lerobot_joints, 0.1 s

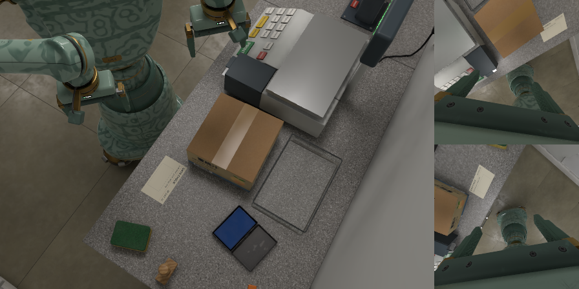R joints 121 13 -95 89 -103 111 -141, 455 -11 1130, 0 0 -100, 0 -100 0, 110. L joints 147 60 -111 116 164 -124 97, 380 286 1184, 0 0 -100, 0 -100 0, 110. Torso joints 321. Camera 913 153 1900, -37 9 -92, 24 97 0
{"right_j1.pos": 121.0, "right_j2.pos": 12.8, "right_j3.pos": -94.8, "right_j4.pos": 88.5, "right_j5.pos": -103.5, "right_j6.pos": 111.2, "right_j7.pos": -141.1, "right_grip.pos": 100, "left_j1.pos": 146.7, "left_j2.pos": 60.1, "left_j3.pos": -111.2, "left_j4.pos": 115.9, "left_j5.pos": 163.9, "left_j6.pos": -124.1, "left_j7.pos": 97.4, "left_grip.pos": 100, "t1.pos": 320.9}

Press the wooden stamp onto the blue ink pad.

{"right_j1.pos": 120.9, "right_j2.pos": 12.7, "right_j3.pos": -94.8, "right_j4.pos": 88.4, "right_j5.pos": -103.5, "right_j6.pos": 111.2, "right_j7.pos": -141.2, "right_grip.pos": 100, "left_j1.pos": 146.5, "left_j2.pos": 60.1, "left_j3.pos": -111.2, "left_j4.pos": 115.8, "left_j5.pos": 163.8, "left_j6.pos": -124.1, "left_j7.pos": 97.3, "left_grip.pos": 100, "t1.pos": 320.9}
